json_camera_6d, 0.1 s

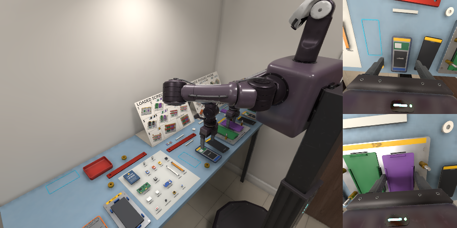R 431 70 1319, 2 86 52, 70 -38 60, 77. L 209 165 1052, 1 86 51, 71 -36 60, 88. Base. Camera 774, -1 -86 -51
{"right": {"position": [0.431, 0.070, 1.319], "rotation": [-0.711, -0.353, 0.608, 0.703, -0.376, 0.604], "gripper": 0.077}, "left": {"position": [0.209, 0.165, 1.052], "rotation": [-0.700, -0.357, 0.619, 0.714, -0.364, 0.598], "gripper": 0.088}, "base": [0.000, 0.000, 0.000]}

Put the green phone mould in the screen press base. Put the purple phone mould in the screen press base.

{"right": {"position": [0.431, 0.072, 1.321], "rotation": [-0.709, -0.353, 0.610, 0.705, -0.375, 0.602], "gripper": 0.069}, "left": {"position": [0.209, 0.165, 1.052], "rotation": [-0.700, -0.357, 0.619, 0.714, -0.363, 0.599], "gripper": 0.088}, "base": [0.000, 0.000, 0.000]}
